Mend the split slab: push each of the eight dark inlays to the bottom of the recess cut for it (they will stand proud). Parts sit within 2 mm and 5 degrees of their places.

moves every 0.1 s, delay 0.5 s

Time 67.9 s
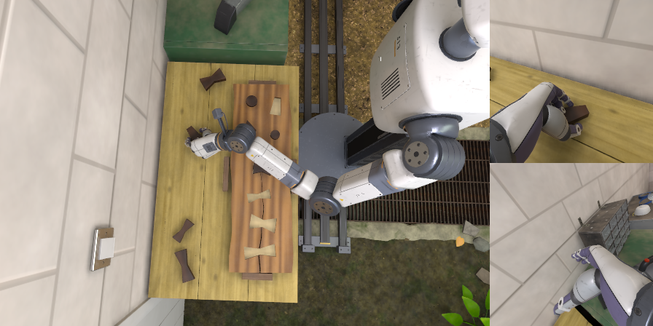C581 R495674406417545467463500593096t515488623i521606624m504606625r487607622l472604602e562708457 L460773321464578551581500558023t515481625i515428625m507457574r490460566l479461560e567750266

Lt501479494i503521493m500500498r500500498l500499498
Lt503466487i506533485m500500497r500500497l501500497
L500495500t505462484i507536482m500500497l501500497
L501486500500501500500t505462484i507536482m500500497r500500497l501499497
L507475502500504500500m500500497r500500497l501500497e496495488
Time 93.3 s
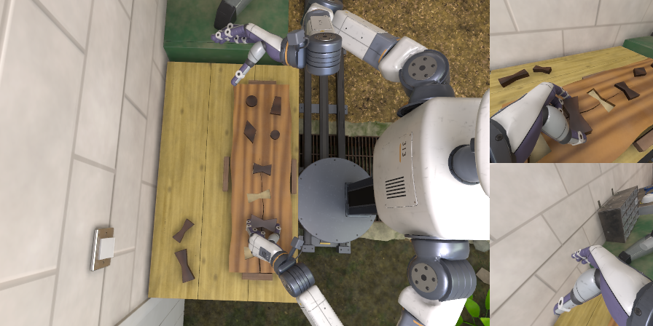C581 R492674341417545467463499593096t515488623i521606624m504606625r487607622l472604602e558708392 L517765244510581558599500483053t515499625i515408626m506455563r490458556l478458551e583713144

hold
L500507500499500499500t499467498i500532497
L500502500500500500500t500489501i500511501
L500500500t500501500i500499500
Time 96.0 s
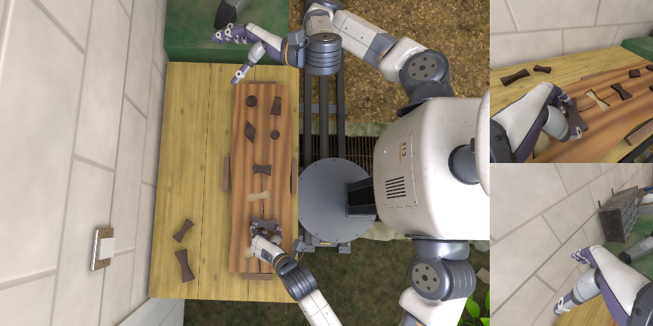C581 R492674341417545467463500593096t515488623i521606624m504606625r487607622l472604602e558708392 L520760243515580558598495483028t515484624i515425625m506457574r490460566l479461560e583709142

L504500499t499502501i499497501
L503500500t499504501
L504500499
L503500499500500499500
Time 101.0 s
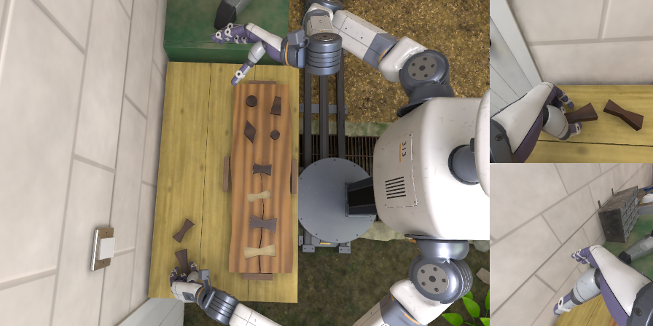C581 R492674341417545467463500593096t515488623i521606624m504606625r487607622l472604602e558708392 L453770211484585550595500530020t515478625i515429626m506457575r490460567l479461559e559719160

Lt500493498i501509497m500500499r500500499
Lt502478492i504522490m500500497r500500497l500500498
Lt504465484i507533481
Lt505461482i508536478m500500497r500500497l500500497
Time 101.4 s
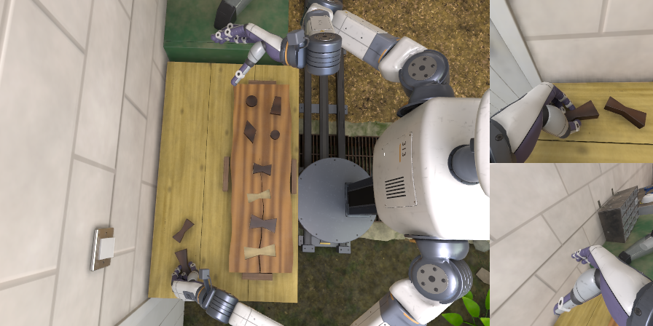C581 R492674341417545467463500593096t515488623i521606624m504606625r487607622l472604602e558708392 L453773211484585551596500529010t515473625i516439626m506457575r490460567l479461559e559720160

Li508537478m500500497r500500497
L501494500501499500500m500500497r500500497l501500498
L502485500501496500500t505462482m500500497r500500497l501499498
L507478501500492500500m500500497r500500497l500499498
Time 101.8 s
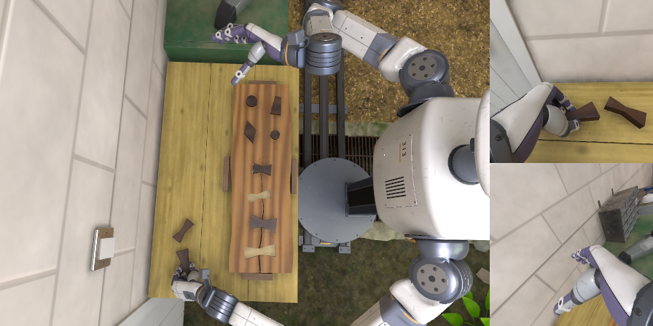C581 R492674341417545467463500593096t515488623i521606624m504606625r487607622l472604602e558708392 L453773211485585550596500529006t515471624i516443626m506457573r490460565l479461559e559720160

L514475503500487500500
L521477504500482500500m500500497r500499497l500500498
L527482505500480500500e514505494
L530488506500480500500m500500497l500499498e513506496
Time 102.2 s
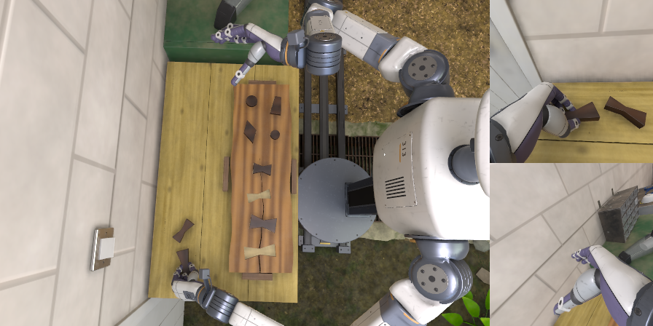C581 R492674341417545467463500593096t515488623i521606624m504606625r487607622l472604602e558708392 L453773211484585551595500530005t515470624i516444626m506456570r490460562l479461556e560720160

L531492506500481499500
L531495507500481499500m500499498r499499499
L532497507500481500500
L533499507500481500500
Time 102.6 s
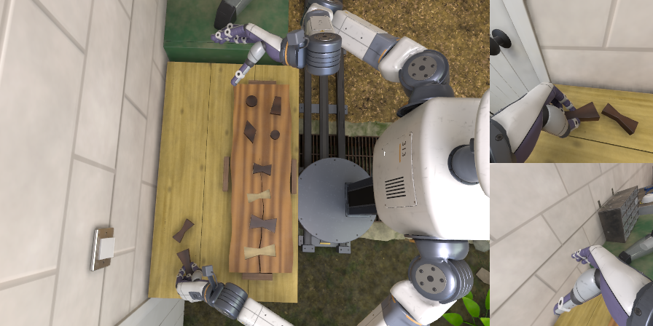C581 R492674341417545467463500593096t515488623i521606624m504606625r487607622l472604602e558708392 L458764212476585548589500546005t515470624i516443626m506456566r491460559l479460553e564721157

L533500507500481499500r500498499l500499499
L533501508500481499500
L532501508500481499500e501516515
L532501508500481499500e499516517
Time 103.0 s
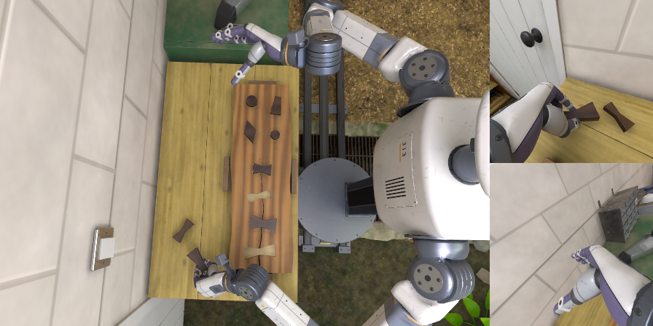C581 R492674341417545467463500593096t515488623i521606624m504606625r487607622l472604602e558708392 L470759214464585539573500568005t515470624i516443626m506456564r490459557l479459552e568724157

L532501508500481499500e499517519
L528502507500484499500e499517518
L520501505500488499500e499512514
L513502504500492499500
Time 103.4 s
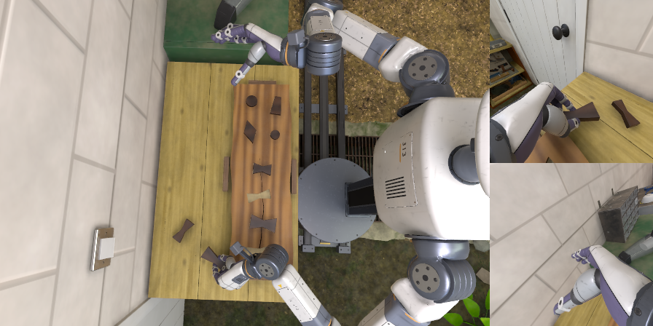C581 R492674341417545467463499593096t515488623i521606624m504606625r487607622l472604602e558708392 L483759216454584528552500586005t515470624i516443626m506455563r490457556l478458551e571731161

L510501503499494499500
L507499510501497501500e508519521
L504495514502498503500e534548554
L513500503500492500500e558561580
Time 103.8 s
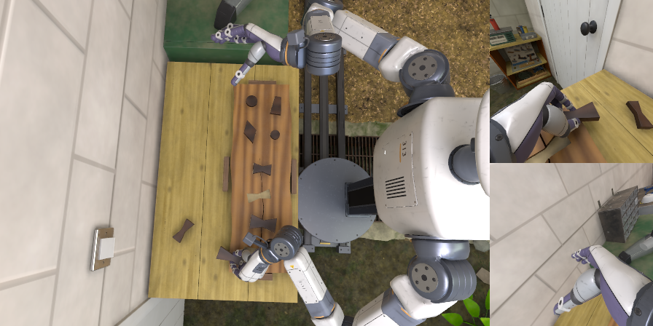C581 R492674341417545467463500593096t515488623i521606624m504606625r487607622l472604602e558708392 L494758218449584517530499595005t515470624i516443626m506455563r490457556l478458551e571737168

L526504495498484498500e555546578
L532505498498481498500e542526565
L530504505499483500500e533515555
L526507505499486500500e531510547
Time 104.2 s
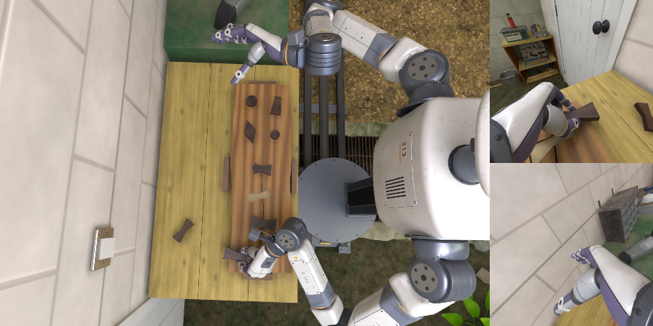C581 R492674341417545467463499593096t515488623i521606624m504606625r487607622l472604602e558708392 L500758220447584511519499598005t515470624i516443626m506455563r490457556l478458551e572742173

L517509504499491500500e525505530
L508510502e517502515
hold
hold
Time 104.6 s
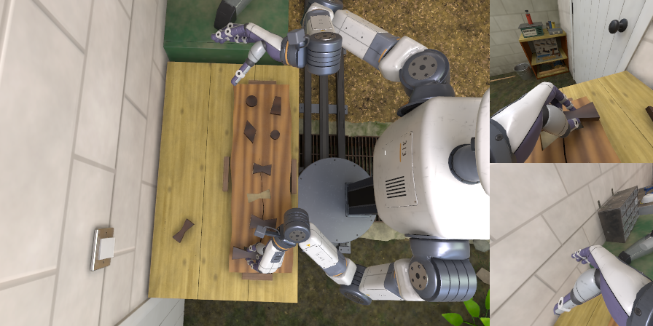C581 R492674341417545467463500593096t515488623i521606624m504606625r487607622l472604602e558708392 L506758221446584504505499600005t515470624i516443626m506455563r490457556l478458551e591760202

hold
hold
hold
L500500500
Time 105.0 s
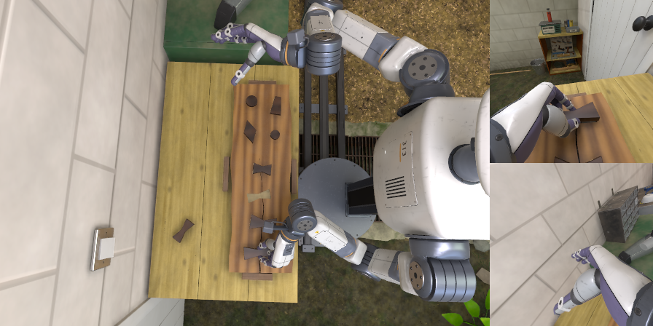C581 R492674341417545467463500593096t515488623i521606624m504606625r487607622l472604602e558708392 L516762222447584494489499599005t515470624i516443626m506455563r490457556l478458551e601763216

hold
L501501501499498500500
L501502501498497500500
L501502501
L500502500500499500500
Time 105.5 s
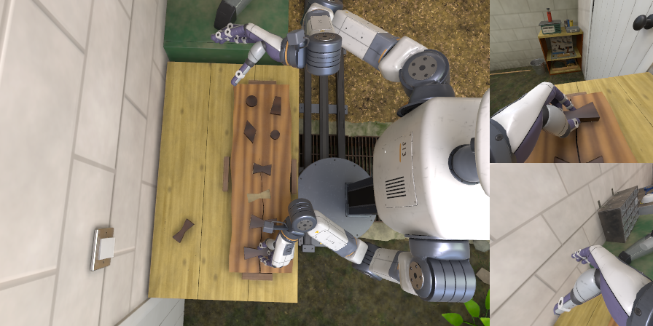C581 R492674341417545467463500593096t515488623i521606624m504606625r487607622l472604602e558708392 L516762222447584494489499599005t515470624i516443626m506455563r490457556l478458551e602763216

L500504500
L500506500
L501509500
L502511500
L502515500
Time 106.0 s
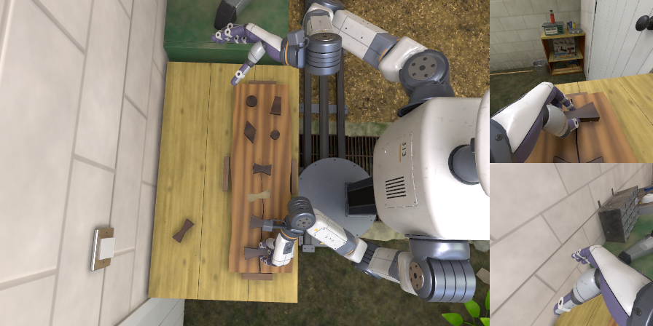C581 R492674341417545467463500593096t515488623i521606624m504606625r487607622l472604602e558708392 L516763222447584492486501599005t515470624i516443626m506455563r490457556l478458551e602763217

L501515501
hold
hold
hold
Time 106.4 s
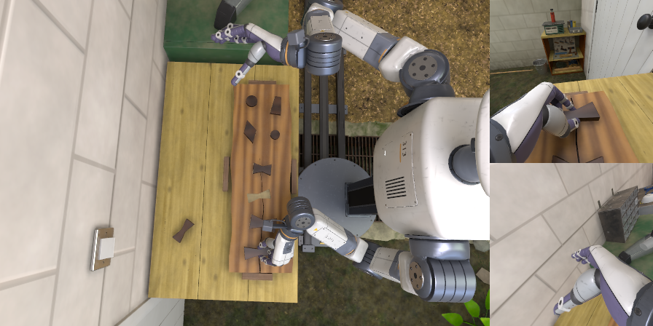C581 R493674341417545467463500593096t515488623i521606624m504606625r487607622l472604602e558708392 L516765222446584492486501599005t515469624i516443626m506455563r490457556l478458551e603763217

L500508500500500498500t502475490i504526487
L500503500500500500500t500494499i500507498
L500501500t500501500i500499500
L500498500501500500500t500503500i500497500
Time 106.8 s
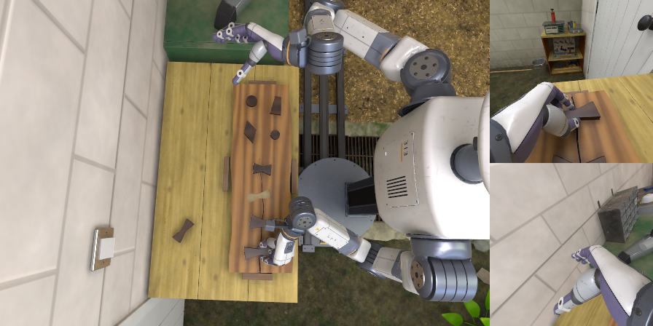C581 R493674341417545467463500593096t515488623i521606624m504606625r487607622l472604602e558708392 L516766222445583491486501599005t517469624i517443626m506455563r490457556l478458551e604763216

L500492501502500500500t501505499i500491499m500500501r500501501l500501501
L499486501504500500500t500508500i499488499m500502504r500502504l500502503
L497486506505500499500t499504500i499491499m500501507r500501503l501503504e488499506
L495490511505500499500t499499501i499497500r500502506l501502505
L495496513503500500500m500500506r500501504
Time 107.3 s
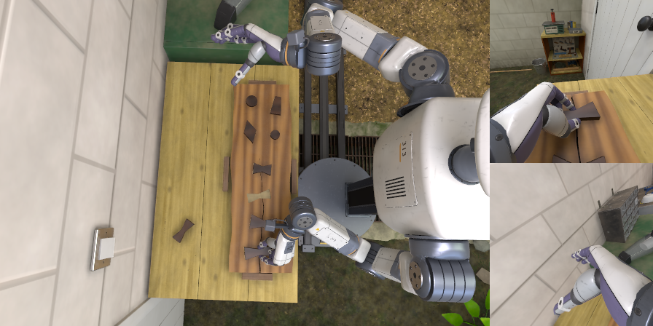C581 R492674341417545467463500593096t515488623i521606624m504606625r487607622l472604602e558708392 L516765222444583491486501599007t516471624i516443626m506455563r490457556l478458551e605763216

L495500511502500500500m500500505r500500504
L497503507m500500503r500500502l500500502
L499505502501500500500t499499500m500500502r500500502
L501508500r500500502l500500502
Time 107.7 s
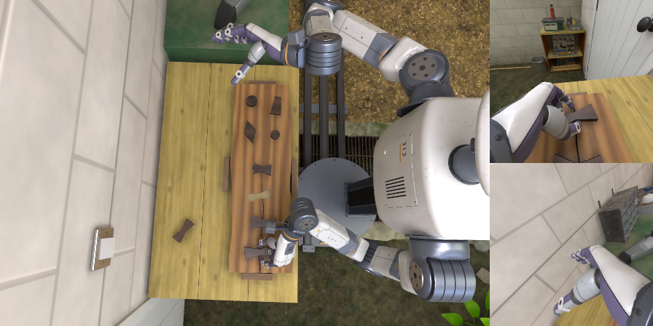C581 R492674341417545467463500593096t515488623i521606624m504606625r487607622l472604602e558708392 L516761223445583496486496599019t516478624i516431625m506457567r490458559l478460553e602763218

L502511500r500500502
L502514500i499500500
L502518501
L501520501
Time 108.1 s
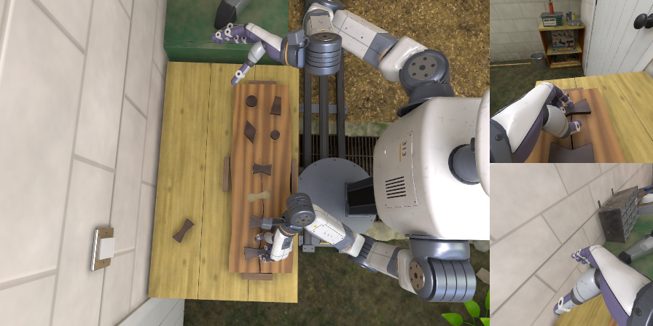C581 R492674341417545467463500593096t515488623i521606624m504606625r487607622l472604602e558707392 L514760228445584498485493599016t516475625i515431625m507457573r490459564l479461557e599762222

L502523502i497496502
L502521503
Li495494503
Li494492503
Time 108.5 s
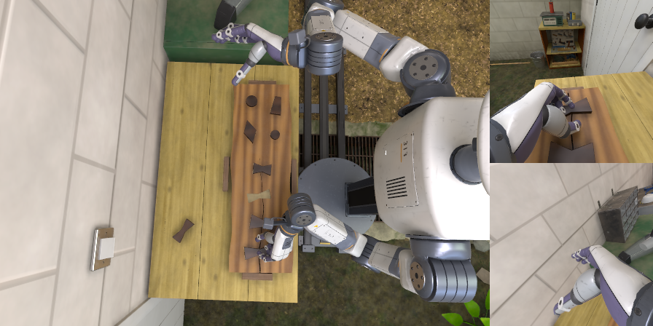C581 R493673341417545467463499593096t515488623i521606624m504606625r487607622l472604602e558707392 L514762227443582498485493599014t515474625i517434625m507457574r490459566l478461559e601762221

Li494491502
L500520503i493491502
L497511502502502497500t500511500i491479500
L493493501501503499500t500523499i490463497e490501498
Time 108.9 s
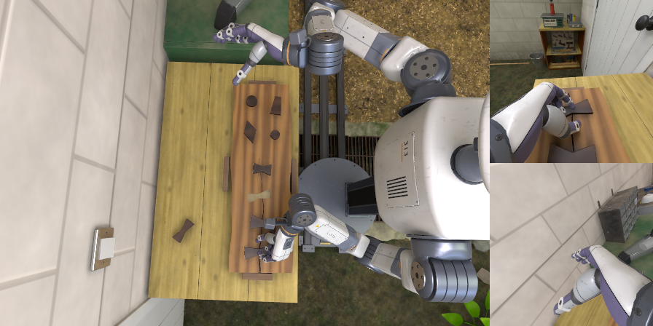C581 R493673341417545467463499593096t515488623i521606624m504606625r487607622l472604602e559708392 L515763227442581496485494599013t515474625i519436624m507457574r490459566l478461559e603762220

L481485502500506500500t500532499i489448490e479500496
L464486504500512501500i494458489e471497494
L453494508500517501500i502493499e469495492
L448500509499520501500i505511506e469494489
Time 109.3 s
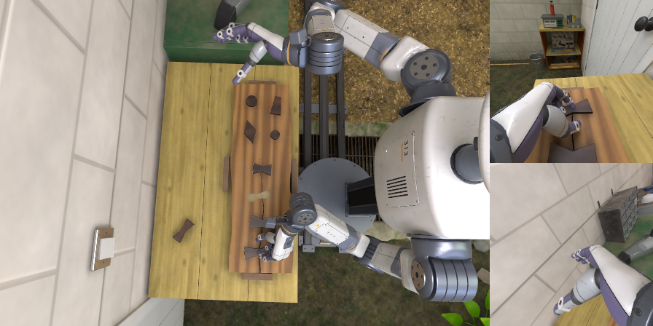C581 R493674341417545467463499593096t515488623i521606624m504606625r487607622l472604602e559708392 L515763227442581496485494599013t515474625i518435625m507457574r490459566l478461559e603763221

L446503510499520501500i505514507e470493488
L445504510499520501500e466490480
L445505510499521501500e459485466
L446505509499521501500e458481463
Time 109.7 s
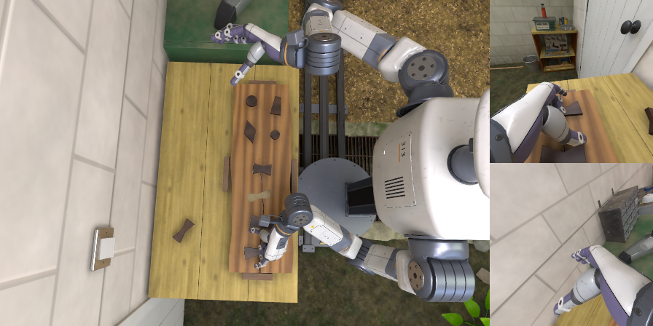C581 R492674341417545467463500593096t515488623i521606624m504606625r487607622l472604602e558708392 L507759229442581501495495600068t515505624i510386618m507457574r490459566l478461559e596763219

L447505508499520501500e463481475
L448506509499520501500e469483487
L453508509499518501500e474485493
L461510508499515501500e479488496
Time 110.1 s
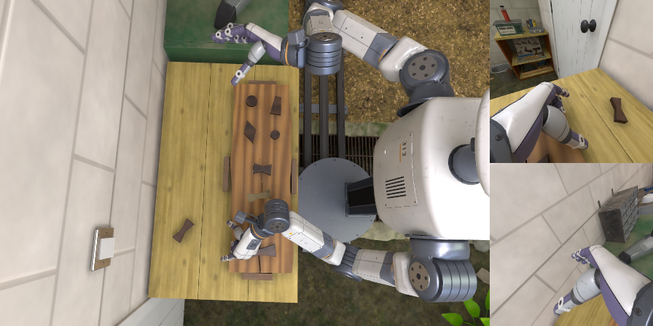C581 R492674341417545467463500593096t515488623i521606624m504606625r487607622l472604602e558707392 L486760233443581516522497597067t515508624i515397624m507457574r490459566l478461559e583760214

L473513505500510501500e487492498
L486515502500505501500
L496511501
L500506501
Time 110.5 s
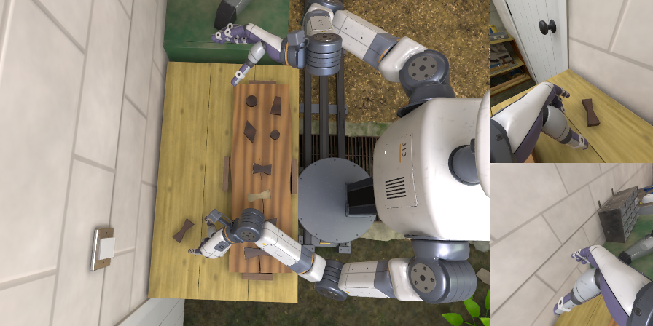C581 R492674341417545467463499593096t515488623i521606624m504606625r487607622l472604602e558708392 L467762237448581528545498589066t515508624i515398625m507457574r490459566l478461559e567752203

hold
hold
hold
L500503500
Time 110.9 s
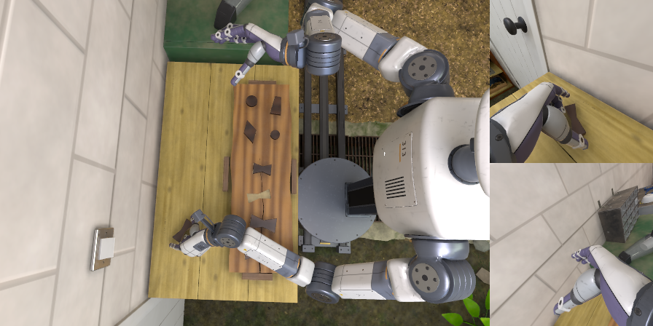C581 R492674341417545467463500593096t515488623i521606624m504606625r487607622l472604602e558708392 L452767239453581536561500579066t515509624i515398625m507457574r490459566l478461559e561749202

L500506500
L500507500
L500506500
hold
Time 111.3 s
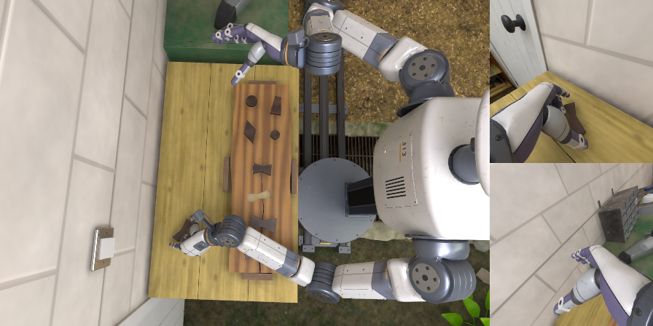C581 R492674341417545467463500593096t515488623i521606624m504606625r487607622l472604602e558708392 L452768240453581536561500579066t515509624i515398625m507457574r490459566l478461559e561749203

hold
hold
L500503500t500493501i500507501
L500506500
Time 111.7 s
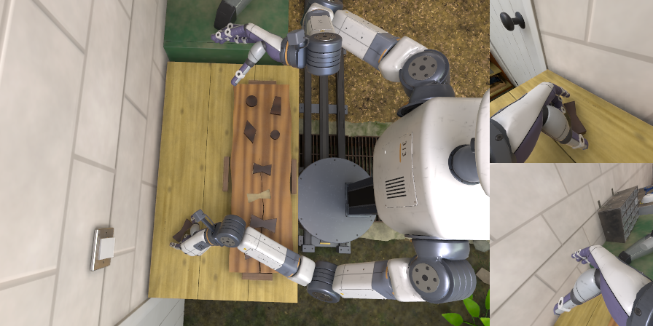C581 R492674341417545467463500593096t515488623i521606624m504606625r487607622l472604602e558708392 L452770240453581536561500579066t515509624i515398625m507457574r490459566l478461559e562749203

L500507500t500494500i500506500
L500504500t500496500i500504500
L500502500t500496500i500504500
Lt500495500i500504500
Lt500495500i500504500
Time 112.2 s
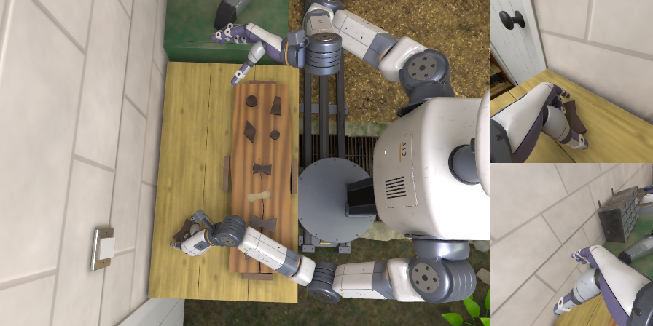C581 R492674341417545467463500593096t515488623i521606624m504606625r487607622l472604602e558708392 L452771240453581536561500579066t515508624i515398625m507457574r490459566l478461559e562749203

Lt500499500i500499500
Lt501486500i501514500m500500499r500500499l501500499
Lt501470498i502530498m500500497r500500497l501500497
Lt503458493i504542493
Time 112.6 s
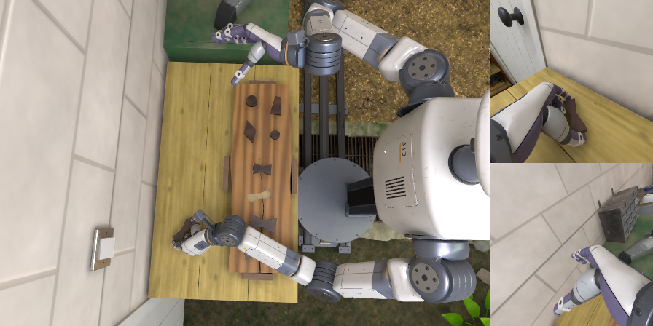C581 R492674341417545467463500593096t515488623i521606624m504606625r487607622l472604602e558708392 L452773240453581536561500579054t515500624i515407626m507457574r490459566l478461559e563750203

Lm500500497r500500497l501500497
Lt503457492i503542492m500500497r500500497l501499498
L501495500t503458492m500500497l500499498
L502485500500501500500m500500497r500500497l500500498
L509476503500505499500i505542492m500500497l500500498
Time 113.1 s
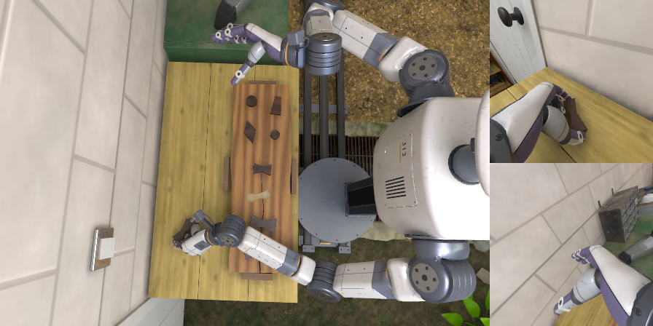C581 R492674341417545467463500593096t515488623i521606624m504606625r487607622l472604602e558708392 L452773240453581536561500579047t515496624i515411626m507457573r490459565l479461558e563750203

L520470508500510499500m500500497r500499497l500499498e503498483
L532473514499514499500
L541481518499516499500t502458492m500500497r499499498l500499499
L546489520500516499500
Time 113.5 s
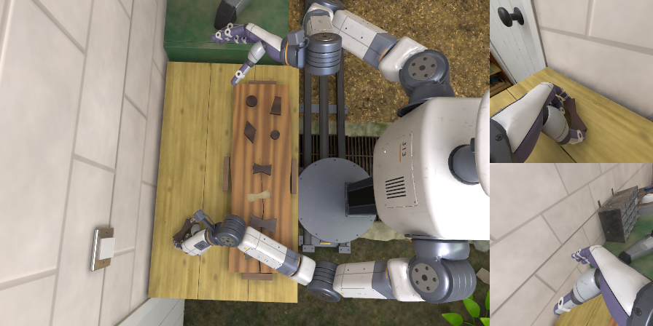C581 R492674341417545467463500593096t515488623i521606624m504606625r487607622l472604602e558708392 L452773240453581536561500579046t515495625i514411625m507457569r490459561l479460555e563750203

L548495520500516499500e523505480
L549498521500516499500m500499499r500499499l500499499e523504480
L549499521500516499500e522503482
L548500521500516499500e521502484
